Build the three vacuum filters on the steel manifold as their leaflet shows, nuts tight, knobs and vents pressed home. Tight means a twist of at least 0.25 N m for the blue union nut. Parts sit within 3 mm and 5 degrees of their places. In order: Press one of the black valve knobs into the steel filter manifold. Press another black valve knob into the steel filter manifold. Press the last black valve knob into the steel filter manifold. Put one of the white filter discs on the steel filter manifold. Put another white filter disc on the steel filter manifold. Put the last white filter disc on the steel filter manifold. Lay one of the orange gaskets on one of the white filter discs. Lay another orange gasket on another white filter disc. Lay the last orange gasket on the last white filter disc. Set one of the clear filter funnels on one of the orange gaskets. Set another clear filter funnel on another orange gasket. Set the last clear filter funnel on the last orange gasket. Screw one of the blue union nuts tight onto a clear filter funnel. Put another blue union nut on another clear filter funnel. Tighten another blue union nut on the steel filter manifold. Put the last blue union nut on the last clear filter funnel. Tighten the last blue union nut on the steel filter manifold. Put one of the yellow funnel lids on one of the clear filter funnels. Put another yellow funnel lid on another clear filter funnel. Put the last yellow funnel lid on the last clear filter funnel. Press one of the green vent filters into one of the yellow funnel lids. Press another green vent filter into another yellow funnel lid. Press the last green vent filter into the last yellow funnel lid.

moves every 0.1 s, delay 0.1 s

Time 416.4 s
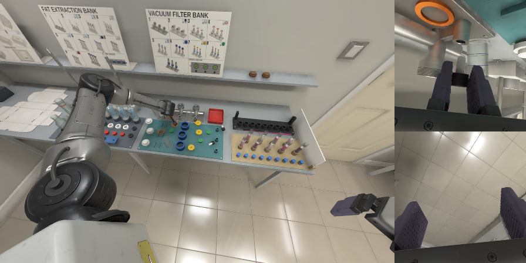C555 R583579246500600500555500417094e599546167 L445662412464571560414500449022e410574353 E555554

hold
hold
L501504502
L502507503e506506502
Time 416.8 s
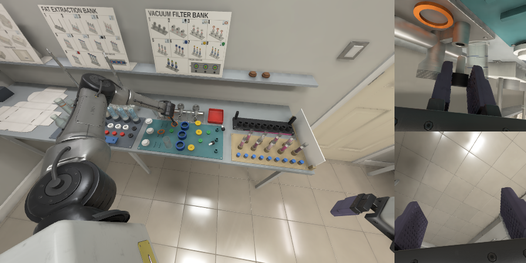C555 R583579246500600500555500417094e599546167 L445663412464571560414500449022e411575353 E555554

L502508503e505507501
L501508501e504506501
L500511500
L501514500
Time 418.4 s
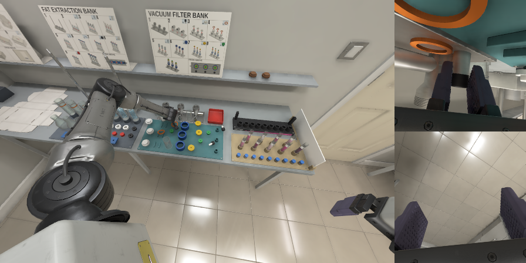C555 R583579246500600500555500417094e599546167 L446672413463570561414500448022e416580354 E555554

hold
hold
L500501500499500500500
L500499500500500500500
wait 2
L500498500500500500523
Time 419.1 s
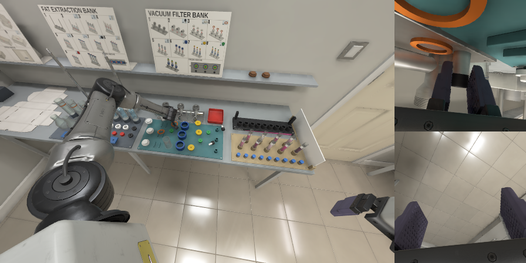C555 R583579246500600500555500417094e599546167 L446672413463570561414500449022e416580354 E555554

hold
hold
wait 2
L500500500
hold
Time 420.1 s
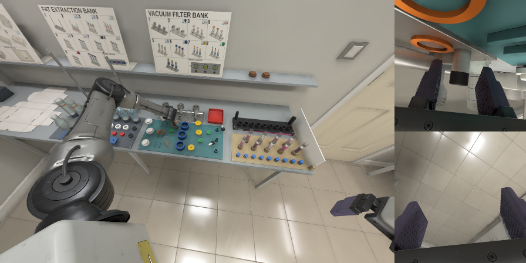C555 R583579246500600500556500417094e599546167 L446670413463570561414500449045e415579354 E555554

L506472499498505499500
L514462497496511498500
L527461495494516497500
L540468492493520497500
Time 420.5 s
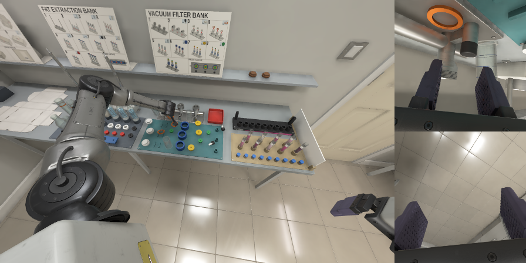C555 R583579246500600500555500417094e599546167 L452657412473574562408500461045e406574351 E555554

L550477489491524497500
L553484488490526498500
L552490488489527499500
L552493488489527499500
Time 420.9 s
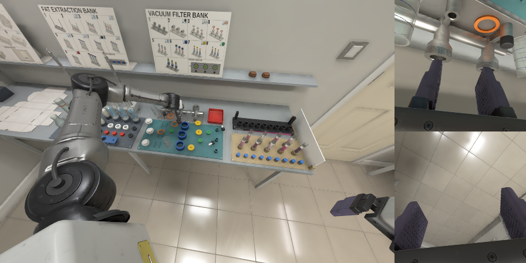C555 R583579246500600500555500417094e599546167 L473649407497583556400499496045e408573352 E555554

L550496488489527500500e521496509
L548498488489527502500e524495509
L546499488489528503500e527497509
L545501487490528504500e530497509
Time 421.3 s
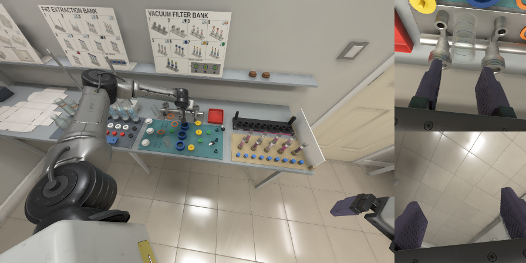C555 R583579246500600500556500417094e599546167 L493648401514591540406499535045e418571355 E555554

L545501487490527505500e534499508
L546502487491527506500e540501508
L545504487491528507500e544503507
L546506486492528507500e548504505
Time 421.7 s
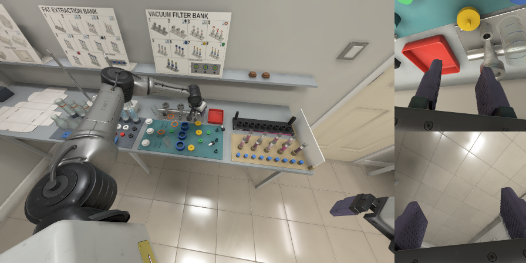C555 R583579246500600500555500417094e599546167 L512649395518596520427499569045e434572358 E555554

L546508486493527508500e552506502
L548511487494527509500
L548516488495526510500
L545522488496525509500
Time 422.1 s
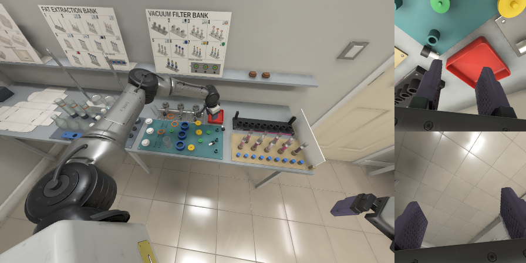C555 R583579246500600500555500417094e599546167 L531653390510599505459499591045e458575357 E555554

L538530489497522508500
L528536492498518507500
L516531495499513505500
L506522498500507503500
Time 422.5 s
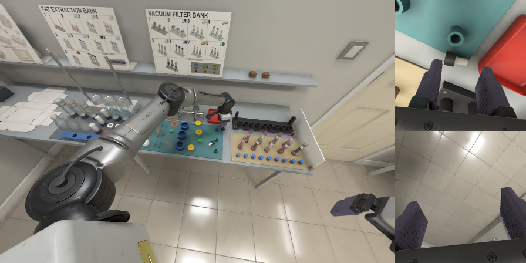C555 R583579246500600500555500417094e599546168 L544666386501600500484501599045e478586350 E555554

L500511501501503501500
hold
hold
L500500501500500500500
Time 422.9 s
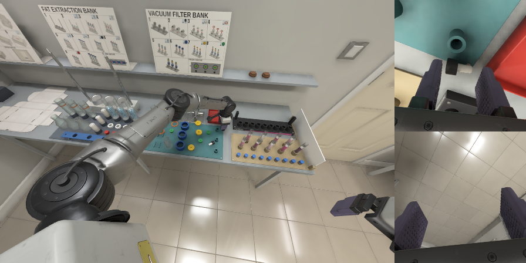C555 R583579246500600500556500417094e599546167 L544669386500600500487500599045e480588349 E555554

hold
L500500500
L501501500
L501507500
L501515499
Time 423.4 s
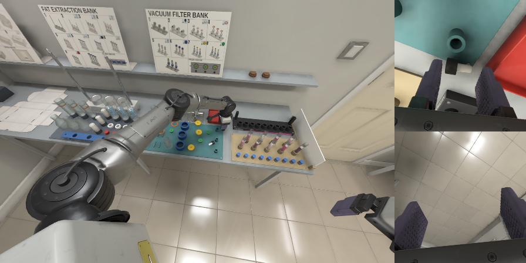C555 R583579246500600500555500417094e599546167 L544670386500600500487500599045e481589348 E555554

L501520499499499500500
L500519500
L500514500500500500500
L500509500
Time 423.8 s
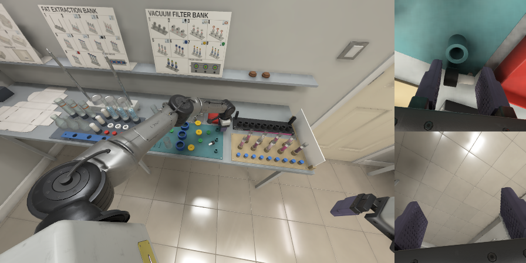C555 R583579246500600500555500417094e599546168 L544677386500600499486501599045e484595345 E555554

hold
hold
hold
hold
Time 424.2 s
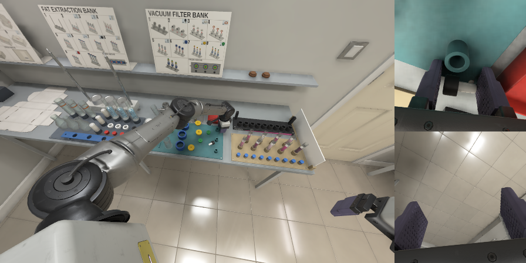C555 R583579246500600500556500417094e599546167 L545679386500600500487500599045e484596344 E555554

L500500500500500500489
hold
hold
hold
hold
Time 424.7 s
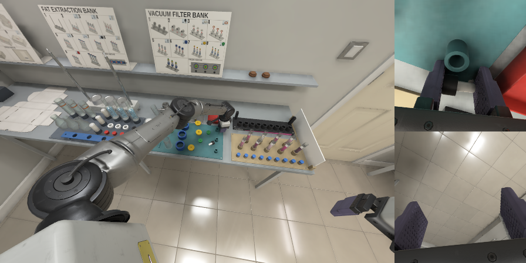C555 R583579246500600500555500417094e599546167 L545679386500600500487500599038e484596344 E555554

L501497499500500500495
L502492498e497490503
L499482494500503500500e488479511
L494475488500508500500
L483475478500515500500
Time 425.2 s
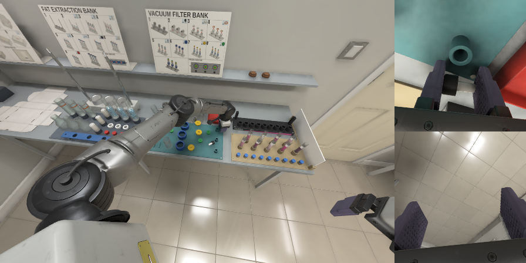C555 R583579246500600500555500417094e599546167 L545674384500600500490500599038e480589349 E555554

L473481467500521500500
L467489460499525500500
L466495458499528500500e460484512
L467498459499529501500e466487508
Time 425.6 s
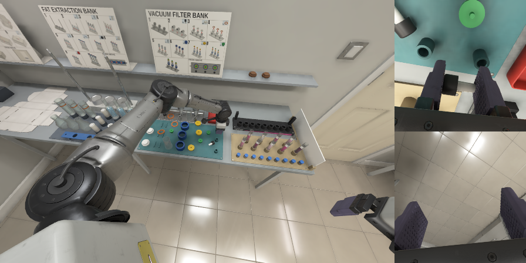C555 R583579246500600500556500417094e599546167 L533667370500600500520500598038e462580356 E555554

L468500460500530501500e469492505
L468502460500529500500e471494504
L468505460499526500500
L472512467499522500500
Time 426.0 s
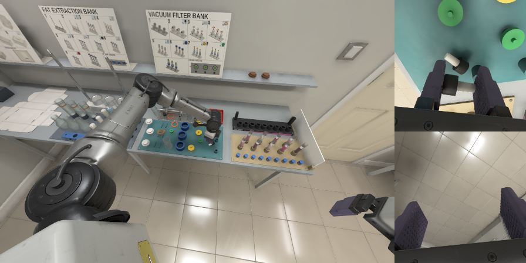C555 R583579246500600500555500417094e599547167 L520667354500600500558499581038e449577358 E555554

L480519476500517500500
L489524486500511500500
L496523493500506500500
L499517498
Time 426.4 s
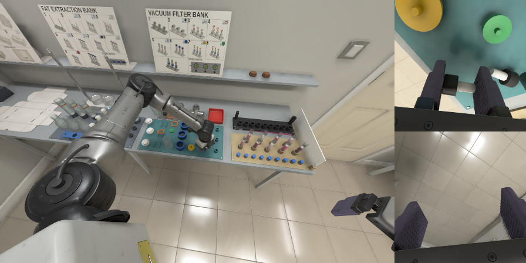C555 R583579246500600500555500417094e599546168 L512674345500600500575500567038e448580358 E555554

L500511500500501500500
L500505501
hold
hold
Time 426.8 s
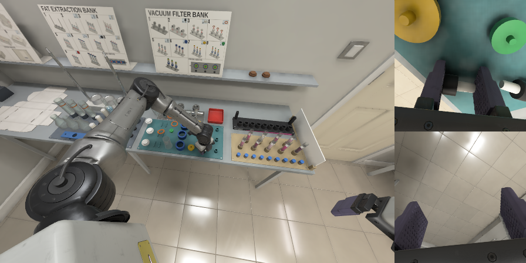C555 R583579246500600500556500417094e599546167 L512678345500600500576500565037e449582358 E555554

L500500500500500501510
hold
L500500500500500500500
hold
hold
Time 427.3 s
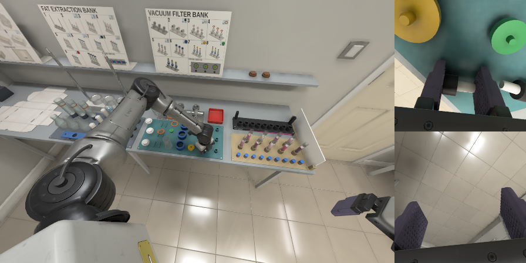C555 R583579246500600500556500417094e599546167 L512678345500600500576500565041e449582358 E555554

hold
L500497500
L500492500
L500486500499497499500
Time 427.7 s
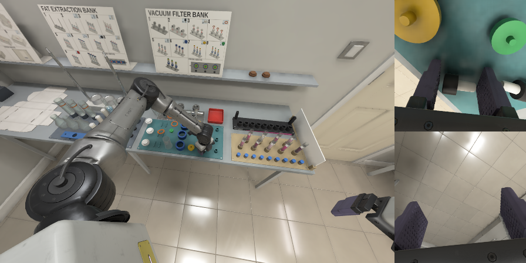C555 R583579246500600500555500417094e599546168 L512678345500600500576500565048e448581358 E555554

L500482499498492498500e492491501
L500483499497485496500e488491501
L500489496496479495500
L499495495495475493500
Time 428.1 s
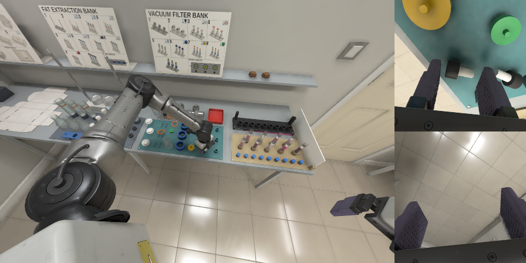C555 R583579246500600500555500417094e599547167 L512672344504600497565500576048e443579358 E555554

L498497494495473492500
L498498496496473491500
L499498496497472490500
L499498496497472490500
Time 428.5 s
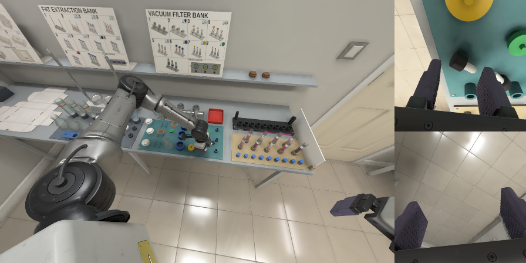C555 R583579246500600500555500417094e599546167 L511670342518598495531500595048e435580358 E555554

L498499496498472490500
L498499497500472490500
L498499497501471490500
L498499497502471490500e490507497
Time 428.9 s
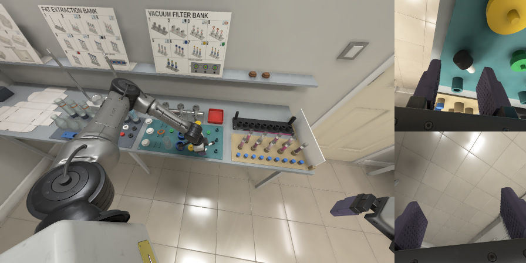C555 R583579246500600500555500417094e599546167 L511670341532595503491500600048e428583356 E555554

L498499497502471490500
L498499497503472491500
L496500497504473492500
L496501497504477493500
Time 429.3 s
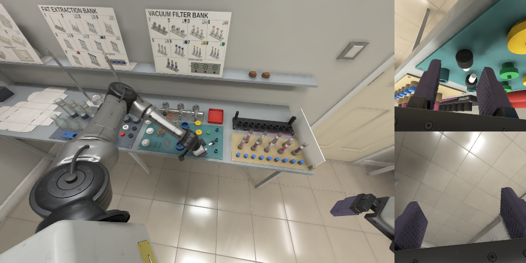C555 R583579246500600500555500417094e599546167 L510669339540589522452500588048e426588355 E555554

L497501498504484495500
L499501500502491497500
L500500500501496499500
hold
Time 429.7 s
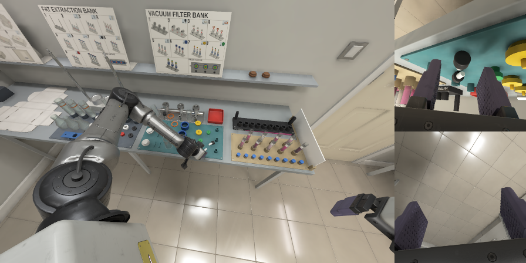C555 R583579246500600500555500417094e599546167 L509670339540585534435500576048e426591355 E555554

hold
hold
L502507503499500500489
L504513506499499500500
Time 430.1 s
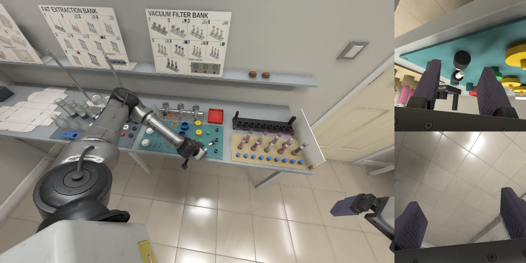C555 R583579246500600500556500417094e599546167 L509670339539585534435500576048e426591355 E555554

L505515506
L506514505
L505511504
L503507503
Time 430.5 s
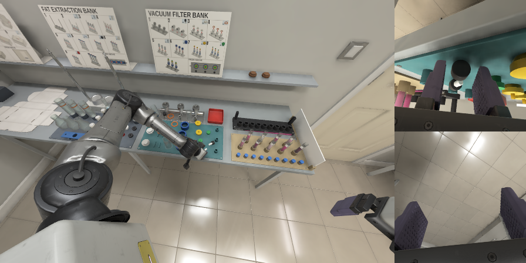C555 R583579246500600500555500417094e599546167 L511676341539586534434500575037e429594354 E555554

hold
hold
hold
L500500501500500500479
hold
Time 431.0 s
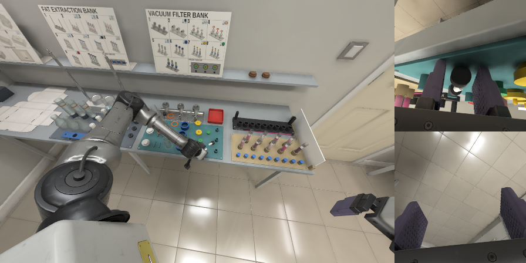C555 R583579246500600500556500417094e599546167 L511677342539586534434501575037e430594354 E555554

hold
hold
hold
hold
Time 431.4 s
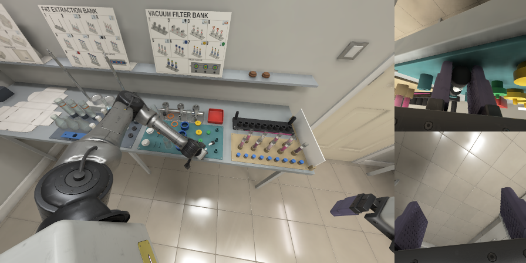C555 R583579246500600500555500417094e599546167 L511677342539586534434501575022e430594354 E555554

L500495500500501501500
L500486500499502502500e499489503
L499476504496506505490
L496469512492513511500
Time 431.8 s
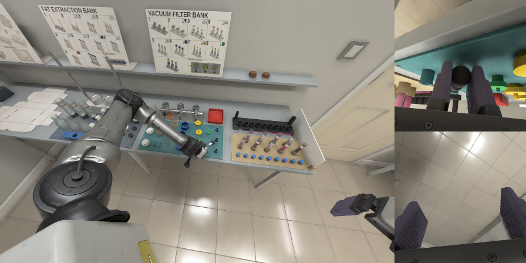C555 R583579246500600500555500417094e599546168 L511672342537588530437500578022e429590355 E555554

L494470520489519516500
L494475524488522519500
L494483526490522519500
L493488526491522520500
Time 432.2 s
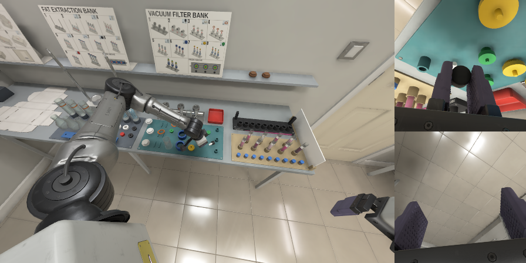C555 R583579246500600500555500417094e599546167 L509661352519598508462500593022e427579357 E555554

L492491526493522521500
L492492526495522522500
L492494527497522522500
L492496527498521522500
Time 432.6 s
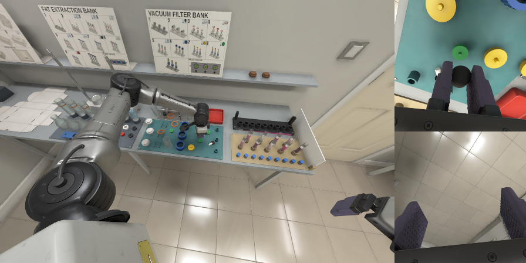C555 R583579246500600500555500417094e599546167 L506658363489599499493500600022e437577358 E555554

L492496528500521522500e533495502
L492497529502522522500
L492496530504522522500
L492497530506522521500
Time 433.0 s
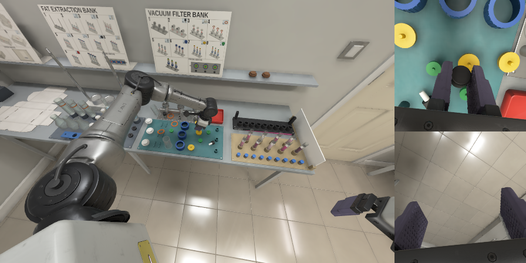C555 R583579246500600500556500417094e599546167 L502656375460591509523501597022e450576358 E555554

L493497532508522521500
L493498534509522520500
L494498536511522519500
L494497538512522519500
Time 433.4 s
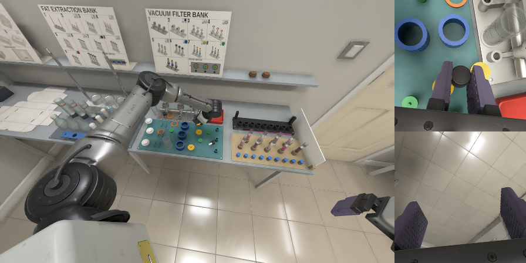C555 R583579246500600500555500417094e599546167 L500655389443574534552501586022e459576357 E555554

L495497541514522517500
L495497545514521515500e506509497
L496499538511517512500e502515498
L497503522507510507500e498512498
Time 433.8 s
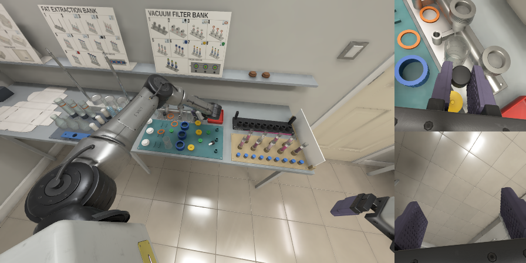C555 R583579246500600500555500417094e599546167 L498654406442553561573501569022e463580356 E555554

L499505508e498508499
hold
hold
hold
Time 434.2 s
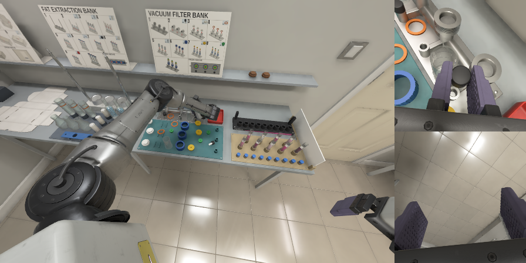C555 R583579246500600500555500417094e599546167 L498655408443550565575500566022e463582356 E555554

hold
hold
L502506498
L504513497501500500500
L504518496
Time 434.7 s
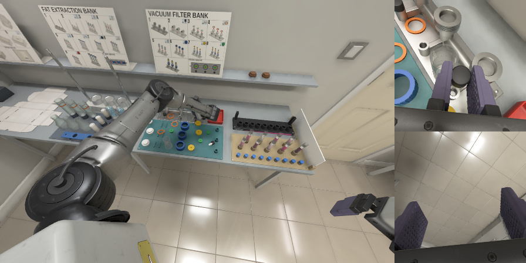C555 R583579246500600500555500417094e599546167 L498657408443550565575500566022e464584355 E555554

L503520496
L501516498
L501512500
L500512501
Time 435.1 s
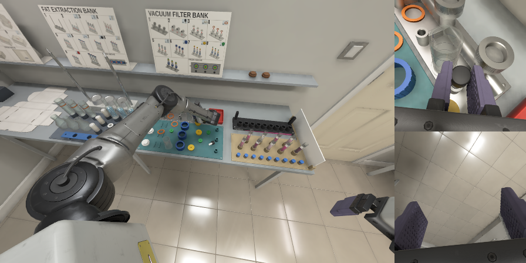C555 R583579246500600500555500417094e599546167 L499664407443550566575500566022e467589353 E555554

L500515500
L500516499
L500515499
L500512500
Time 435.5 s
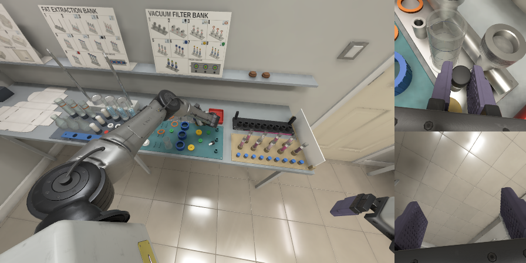C555 R583579246500600500555500417094e599546167 L499670407443550565575500566022e469593351 E555554

L500508500
L500508500
L500510500499501500500
hold
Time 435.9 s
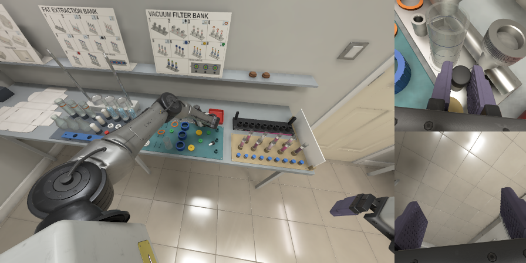C555 R583579246500600500555500417094e599546167 L499671406442548566575500566022e471595351 E555554

hold
L500507500
L500504500
L500503500
